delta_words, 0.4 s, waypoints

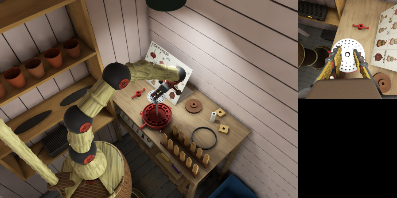R -10 1171 944, -42 87 26, 54 1 84, 34. Base. Camera 1442, -4 79 61, 100 5 0

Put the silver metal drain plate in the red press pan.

R down 157 tipaway 0 close 33
